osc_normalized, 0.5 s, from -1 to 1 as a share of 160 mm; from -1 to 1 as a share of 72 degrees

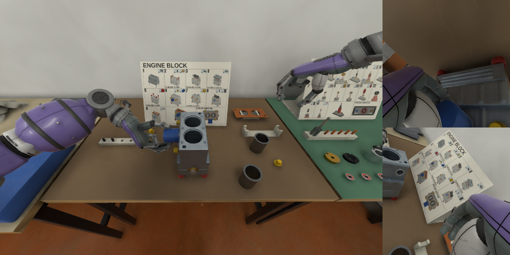R 531 -317 1043, 0 0 -100, 71 71 0, 38, tips 15 20 124, 24 73 125, 6 74 125, -10 40 66. L 471 79 939, 2 -100 -2, 53 -1 85, 41, tips 15 -19 124, 24 -74 125, 6 -75 125, -10 -40 63. Base. Head 0 45. Camera 182 0 1265, 71 0 -71, 0 -100 0

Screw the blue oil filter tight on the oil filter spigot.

[0.000, 0.000, 0.000, 0.000, 0.000, 0.000, 0.19, 0.000, 0.000, 0.000, 0.000, 0.000, 0.000, 0.000, 0.000, 0.000, 0.000, 0.000, 0.000, -0.001, 0.000, -0.006, 0.009, -0.723, -0.007, 0.45, -0.006, 0.048, 0.018, 0.002, -0.019, 0.009, -0.001, -0.020, 0.010, 0.000, 0.000, -0.022, 0.000, 0.000, 0.000, 0.000, 0.000]
